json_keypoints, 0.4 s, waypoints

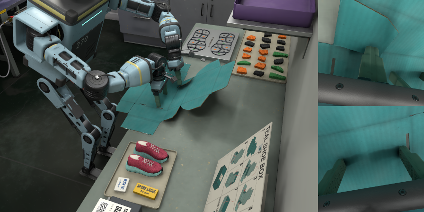R 524 -44 816, 10 1 -100, 7 -100 0, 91. L 567 86 837, 31 -28 -91, 5 -95 31, 0. Base. Camera 999 -1089 1751, -32 69 -65, 91 40 -3
{"right": {"points": [512.3, -44.8, 935.1, 520.1, 11.5, 815.7, 527.9, -99.1, 815.6]}, "left": {"points": [530.5, 120.6, 945.6, 567.6, 76.9, 839.7, 566.6, 95.9, 833.4]}, "base": [0.0, 0.0, 0.000]}

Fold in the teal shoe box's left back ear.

{"right": {"points": [510.9, -46.4, 925.2, 517.4, 10.3, 806.0, 525.2, -100.4, 805.4]}, "left": {"points": [496.9, 136.7, 990.1, 517.4, 96.0, 878.6, 516.4, 115.3, 873.2]}, "base": [0.1, 0.1, 0.000]}
